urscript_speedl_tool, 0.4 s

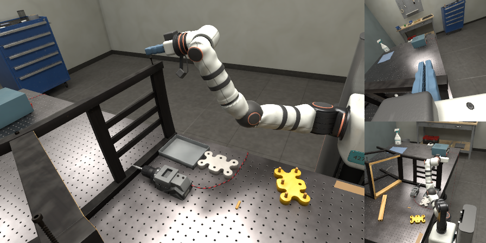R -132 250 798, -87 21 44, 45 4 89, 3. Camera 627, -5 56 82, 100 10 0

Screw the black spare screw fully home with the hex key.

speedl(in_tool([0.007, 0.010, 0.004, 1.55, 0.03, -0.08]), a=5)
rq_move(255)
